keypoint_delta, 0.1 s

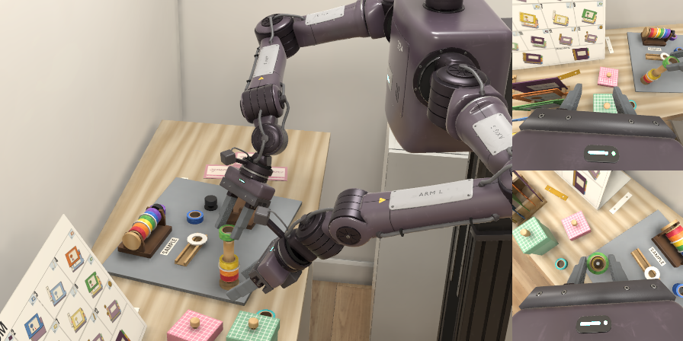R -51 1014 1490, -41 84 -36, -66 0 75, 40. L -19 963 1239, -65 71 27, 38 1 92, 58. Base. Camera 1171, 0 50 86, 100 -1 0

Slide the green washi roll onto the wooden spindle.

R501519500497500503503500496 L500500500 B500500500
